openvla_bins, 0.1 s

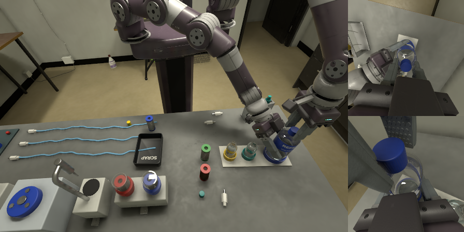R 384 118 570, 50 87 -4, -82 45 -34, 62. L 375 43 496, 7 66 75, 5 75 -66, 38. Base. Camera 596, -7 -66 -75

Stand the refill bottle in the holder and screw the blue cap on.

128 128 128 128 128 128 144 128 128 128 128 128 128 103 128 128 128
